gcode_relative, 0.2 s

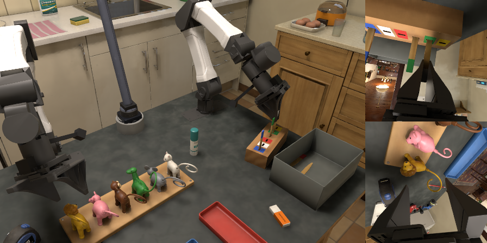R 324 -299 125, 53 3 -85, 59 71 39, 75. L 354 348 103, 71 24 -67, -32 95 0, 11. Camera 852 -360 637, -68 47 -56, 57 82 0

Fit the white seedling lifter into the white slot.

T2 G91 G1 X0.2 Y0.0 Z19.9 A0.0 B0.0 C0.0 S1.1
